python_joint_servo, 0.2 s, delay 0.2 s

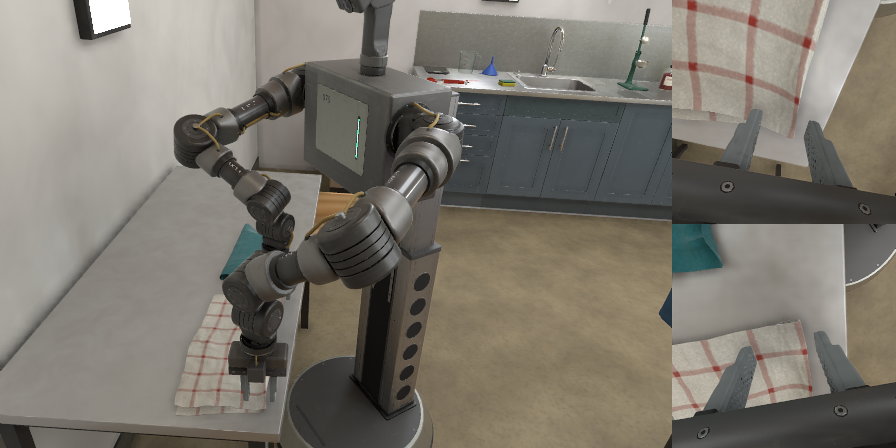R joints 79 -9 -121 111 -66 -20 151, 304 -3 833, 0 0 -100, -84 54 -1, 58. L joints 85 35 -122 98 -55 -9 30, 483 286 834, 0 0 -100, -85 53 0, 42. Torso joints 815. Base. Camera 776 956 1631, -49 -73 -48, -84 54 5
right.servo_j([1.386, -0.161, -2.119, 1.933, -1.147, -0.353, 2.635])
right.gripper.move(0.058)
left.servo_j([1.481, 0.608, -2.137, 1.712, -0.964, -0.156, 0.516])
left.gripper.move(0.042)
torso.move(0.815)
base.move(0.000, 0.000, 0.000)

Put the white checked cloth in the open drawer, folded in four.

right.servo_j([1.472, -0.099, -2.077, 1.907, -1.116, -0.259, 2.331])
right.gripper.move(0.072)
left.servo_j([1.507, 0.651, -2.085, 1.860, -1.034, -0.194, 0.807])
left.gripper.move(0.075)
